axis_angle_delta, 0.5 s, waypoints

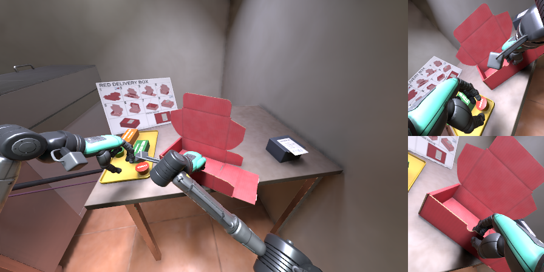R 502 -38 883, 15 -9 -98, 85 -50 18, 0, tips 19 52 120, 25 63 126, 7 62 124, -10 43 56, -22 42 51. L 501 171 964, 14 -10 -99, -81 56 -17, 27, tips 15 -26 124, 24 -67 125, 6 -67 125, -10 -40 66, -21 -39 59. Base. Head -10 26. Camera 160 -15 1286, 81 -16 -57, -18 -98 3

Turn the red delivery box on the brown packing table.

right position: 0.0 0.0 -0.5; rotation: 0.71 0.00 -0.70 0.1; thumb: 0.2 2.7 -1.9; index: -0.4 -2.1 -0.8; middle: -0.2 -1.6 -0.8; ring: 0.0 -0.1 0.1; little: 0.0 0.0 0.0
left position: 0.0 -0.1 0.0; gripper: 2.7; thumb: 0.0 0.1 0.0; index: 0.0 0.0 -0.1; middle: 0.0 0.0 0.0; ring: 0.0 0.0 0.0; little: 0.0 0.0 0.0
head: 0.2 0.1
